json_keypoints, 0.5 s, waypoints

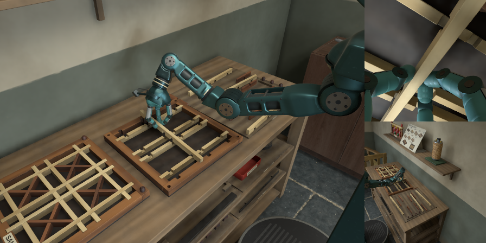R 608 234 64, -5 3 -100, -3 -100 -3, 6, tips 0 -22 152, 5 3 149, -5 3 149. Base. Camera -98 803 745, 57 -56 -60, -70 -71 0
{"arm": {"points": [613.6, 229.9, 184.0, 608.1, 247.1, 64.6, 607.3, 221.0, 63.8], "thumb": [0.0, -21.7, 152.0], "index": [5.3, 3.1, 149.2], "middle": [-5.5, 3.2, 148.7]}, "base": [0.0, 0.0, 0.000]}

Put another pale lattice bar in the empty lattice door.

{"arm": {"points": [621.9, 233.2, 177.8, 609.1, 251.4, 59.0, 608.5, 222.8, 58.1], "thumb": [0.0, 0.3, 140.5], "index": [-16.7, -9.9, 131.2], "middle": [15.6, -8.9, 132.1]}}
